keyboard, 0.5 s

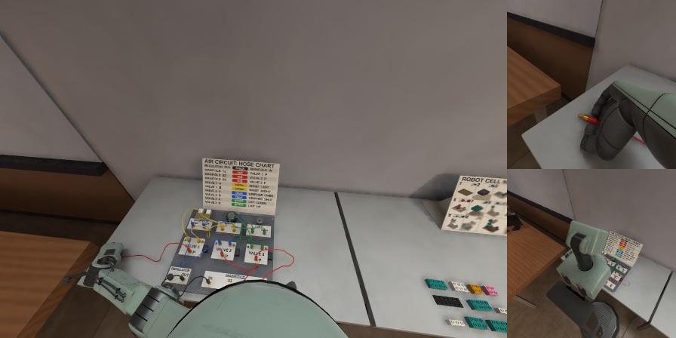R -682 890 292, -41 91 -5, -24 -6 97, 10, tips 22 35 128, 23 77 130, 8 52 90, -13 48 80. Base. Head 3 44. Camera 889, 0 70 72, 100 0 0

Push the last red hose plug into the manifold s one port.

> x9 thumb 0 3 0 index 0 -7 0
